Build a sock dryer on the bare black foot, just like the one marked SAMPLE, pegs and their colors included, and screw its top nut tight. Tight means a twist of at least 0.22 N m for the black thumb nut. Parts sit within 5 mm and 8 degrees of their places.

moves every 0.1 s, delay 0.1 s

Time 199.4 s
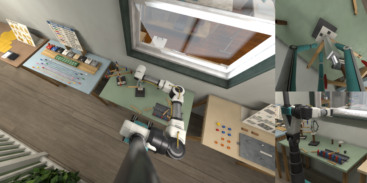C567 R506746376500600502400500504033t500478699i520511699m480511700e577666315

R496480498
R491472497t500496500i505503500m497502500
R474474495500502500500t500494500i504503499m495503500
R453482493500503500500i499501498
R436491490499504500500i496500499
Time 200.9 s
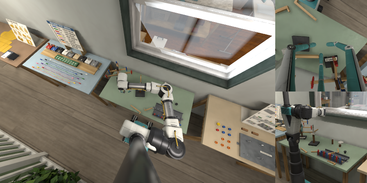C567 R467738346500600502414499551045t500472699i525514700m475514700e555666318

R498501422499540501500
R502506427498540500500
R508512434499540500500
R516522445499540500500
R525531454499540501500
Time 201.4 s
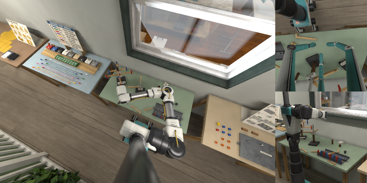C567 R468740318500600502451498587045t500472699i525514700m475514700e559673317

R534540466499540501500
R541548475499540500500
R546554481499540500500
R548558484499539500500
R549559485499539500500
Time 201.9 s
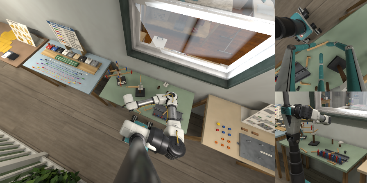C567 R482757307500600501503499600045t500472699i525514700m475514700e572687310

R549558486500538500500e549536459
R545552488500535500500
R538545489500530500500
R528533492500523500500
R518523494500515500500
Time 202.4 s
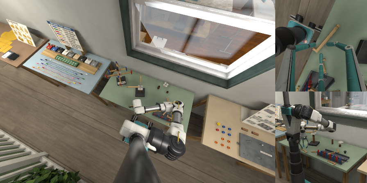C567 R499778303500600500548500588045t500472699i525514700m475514700e589701295

R510513497500509499500
R505507498
hold
hold
hold
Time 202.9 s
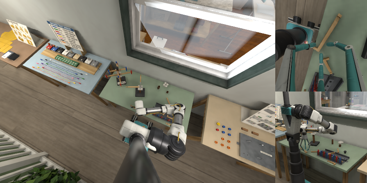C567 R503783302500600500557500582045t500472699i525514700m475514700e593705290

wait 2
R501507500
R502514501501501500500
R503519501
R501517500
R500512500500500500500
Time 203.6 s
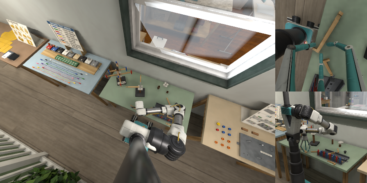C567 R504787302500600500558500582045t500472699i525514700m475514700e594706289

hold
R499502500
Rt500502500i498499500m503498500
Rt500504500i496498500m504497500
Ri496498500m505497500
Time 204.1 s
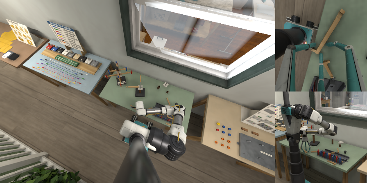C567 R505789302500600500558500582042t500473699i524514699m477513700e594708288

Rt500504500i496498500m505498500
Rt500504500i496498500m505498500
Rt500504500i496497500m504497500
Rt500504500i496497500m504497500
Rt500504500i496498500m504497500
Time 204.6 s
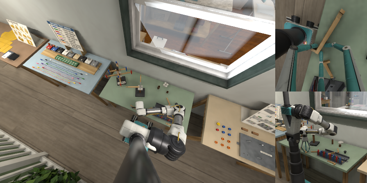C567 R505789302500600500558500582027t500480699i518510699m484509700e594708288

Rt500504500i496498500m505498500
Rt500504500i496498500m505498500
Rt500499500i496498500m505497500
Ri496497500m505496500
Ri501500500m505496500
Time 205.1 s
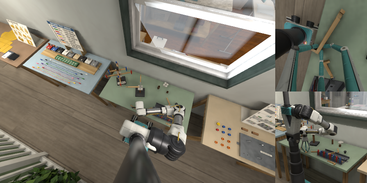C567 R505789302500600500558500582017t500482700i512507700m490507700e594708288

Rt500516495i484491493m515491493
Rt500531488i468481482m530482482
Rt500541481i458474473m540474472
Rt500538482i461475474m539473472
Rt500537483
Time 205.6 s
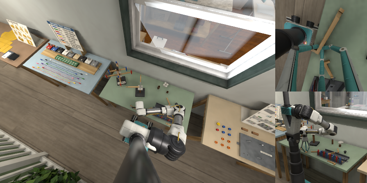C567 R505789302500600500558500582007t500485698i505506697m498506697e594708288

Ri461474474
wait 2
R499494499e503495503
R499487500
R500477502500497502500
R500470505501492506500
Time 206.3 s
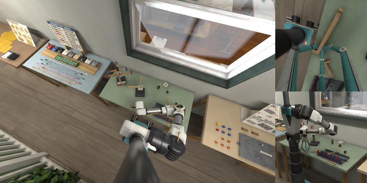C567 R505788302500600500558500582006t500486697i505506697m498506697e594707288

R503466512502483512500
R505467518504473519500
R508468524506466524500e555463481
R508470527509462527500e557461475
R508470529513461529500e554462470
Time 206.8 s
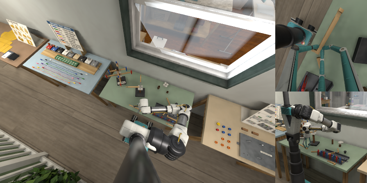C567 R505776307483599501536505593006t500486697i505506697m498506697e606698287

R507471530516461529500e549464469
R507471530520462530500e542467469
R507471530523464529500
R507473530526466529500
R507474529527469528500
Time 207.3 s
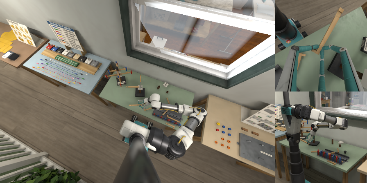C567 R505765318446584501485490598006t500486697i505506697m498506697e623684277

R507475530529472527500e515496479
R506475530531475526500e507519474
R505475528533477527500e499542467
R505475528536478527500e491551469
R505474528538480528500
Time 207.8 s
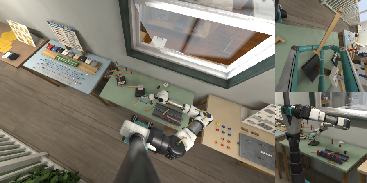C567 R506754330419559502463446576006t500486697i505506697m498506697e628685268

R504474529540483529500
R503474529542486529500
R503475528543489529500
R503480530539493526500
R502489531531496521500e462534511
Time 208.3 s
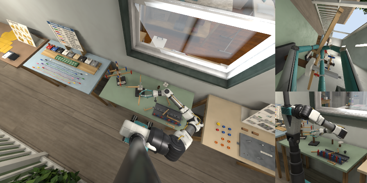C567 R506742341403523502479407529006t500486697i505506697m498506697e619705261

R501497529521498514500
R500503523
R499504516
R499504509
R499502505
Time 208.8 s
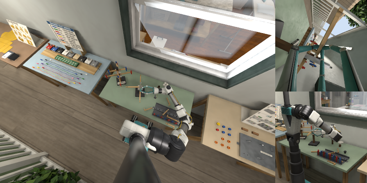C567 R507739351400503502497400501006t500486697i505506697m498506697e608714265

hold
hold
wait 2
R499501502499500501500
R499503505497500502500
R499505508496500503500
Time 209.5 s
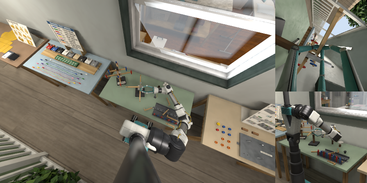C567 R507740353400502502498400500006t500486697i505506697m498506697e606715267

R498505508496500503500
R498503506
R498502503498500501500
R499501501
R499502500
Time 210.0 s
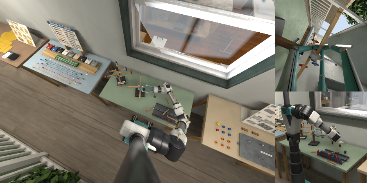C567 R507741356400499502501400505006t500486697i505506697m498506697e603716269

R499504500
R499506499
R499509500501500500500
R499511500502500500500
R499511500
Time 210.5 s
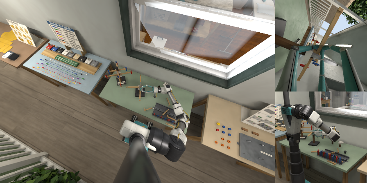C567 R507743356400499502501400505006t500486697i505506697m498506697e602716270

R499509500502500499500
R499506500
hold
hold
hold
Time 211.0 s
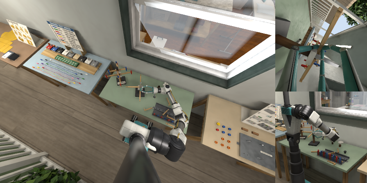C567 R507746356400499502501400503007t500486697i505506697m498507697e600717270

R499501500500500500500t500527489i469480482m530478481
Rt500509497i489493495m511492495
Rt500499500i500500501m499500500
R498500500t500499500i501500500m499500500
Rt500498500i501500500m498500500
Rt500498500i501500499m499499499
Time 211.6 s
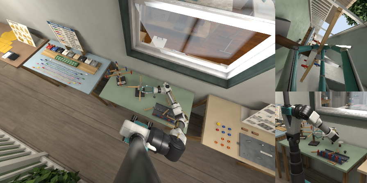C567 R507747356400499502501400503012t500484698i507508698m497509698e600718271

Rt500494500i506502500m493501500
Rt500493501i511503501m485503501
Ri511502501m482503501
Rt500499501i506501501m485501501
Rt500501501i502500501m490500500
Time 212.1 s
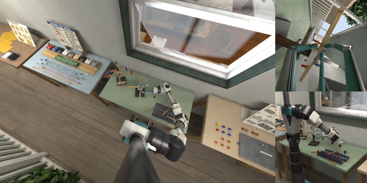C567 R507747356400499502501400503028t500478698i515511698m486512699e600718270

R499499500m491499501
hold
Rm493499502
hold
Rm493499502
hold
R499499501m494498502
R504499500
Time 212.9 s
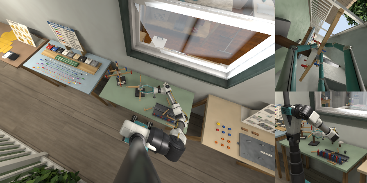C567 R507747356400499502501400503033t500478699i519511699m480512699e600718270

R510499497500500499500e508495498
R519498493501501497500e517493490
R525496488503503494500t500497500i503501500m494500500e528490479
R524492480506507486500t500493500i506503500m493502500
R517487474510511478500m499504499
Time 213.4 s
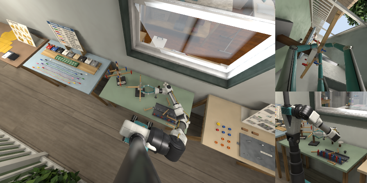C567 R512747355400501503499400502037t500477699i520511699m473511701e604716267

R508483470513514470500t500496500m503503499
R500480471514515465500i501501500
R494480476512513466500e552441477
R489480482510511470500e537447493
R485482487508509473500e521463502
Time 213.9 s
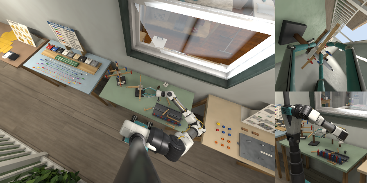C567 R517745347410537521460409491047t500471699i525515699m474515700e626702252

R481484490506508471500e505484511
R479484493504508468500
R476485498501508465500
R476485502498508462500
R476486509494507461500
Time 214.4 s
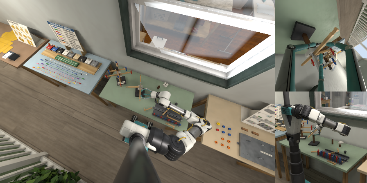C567 R512742343434568532427433490047t500471699i525515699m474515700e628694259

R477489514490505460500
R478492523486503461500
R480495530481502462500e421448598
R483497531481501468500e425447580
R486497526483501475500
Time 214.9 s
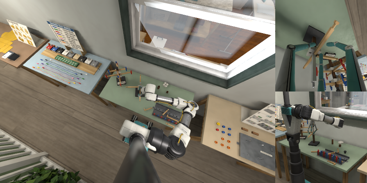C567 R507741347473593526404472499047t500471699i525515699m474515700e605685295

R491498517488500483500
R495498510493500490500
hold
hold
R499499500
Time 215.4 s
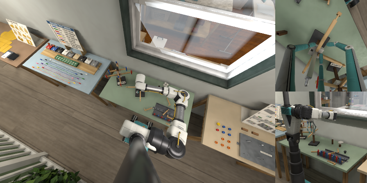C567 R506741354501600508400501502047t500471699i525515699m474515700e588673309

hold
hold
hold
R498501500
R498504500
R498509500
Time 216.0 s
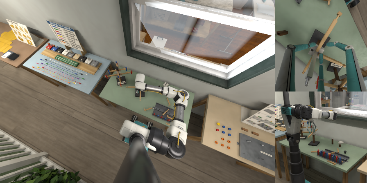C567 R506741355502600508400501503047t500471699i525515699m474515700e587673310

R497513499
R497513499499500499500
R498511499
R498506500
hold
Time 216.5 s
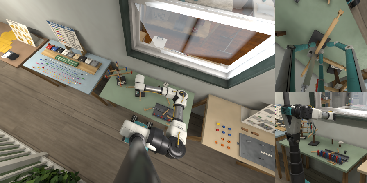C567 R505746354502600507400502503047t500471699i525515699m474515700e586675309

hold
Rt500503500i498499500m503498500
Rt500505500i496498500m505497500
Rm505497500
Rt500505500i496498500m505497500
Rt500505500i496497500m505497500
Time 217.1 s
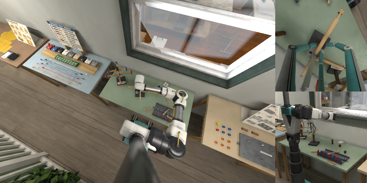C567 R505746355502600507400502503038t500475699i522513699m479512700e586676309

Rt500505500i496497500m505497500
Rt500505500i496498500m505497500
Rt500505500i496498500m505497500
Rt500505500i496498500m505497500
Rt500499500i496498500m505497500
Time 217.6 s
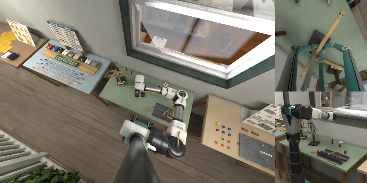C567 R505746355502600507400502503022t500483699i516509699m486508700e586676309

Ri496497500m501500500
Ri496497500
Ri496497500
Ri496497500
Ri499500500
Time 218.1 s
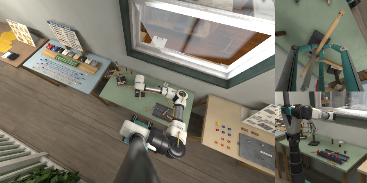C567 R505746355502600507400502503017t500481700i510506700m489507700e586676309

Rt500507498i493496497m509495497
Rt500513495i487492493m516490493
Rt500517494i481488491m520488491
Ri485488492m514489493
Rt500516495i486488493
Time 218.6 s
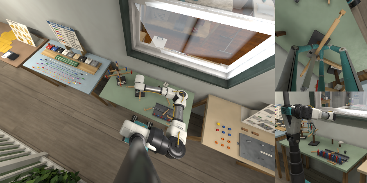C567 R505746355502600507400502503007t500484698i504505697m495505698e586676309

hold
Rm513489494
Ri487487494
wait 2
Ri487486493m512488494
hold
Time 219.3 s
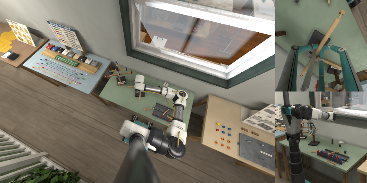C567 R505746355502600507400502503007t500484698i504504698m495504698e586676309

R499499500499500500500
R499498500498500501500
R499497501496500501500i488486493
R499496501495499501500m511488494
R499492501
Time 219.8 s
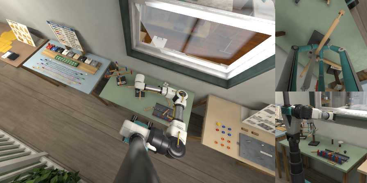C567 R505746355501600505400501502007t500483699i504504698m495504698e586676310

R499487501497499500500
R499483500i489485493
R499481500
R499484499
R499487499m510488494
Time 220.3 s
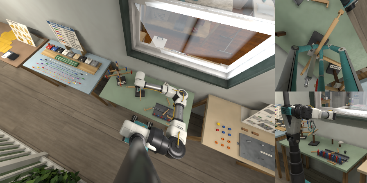C567 R505741355501600502400501501006t500483699i505503698m496504698e585673310

hold
hold
hold
hold
R499498492500499500500t500523491i485482490m514485491
R500497485500496500500t500535484i471474480m528477481
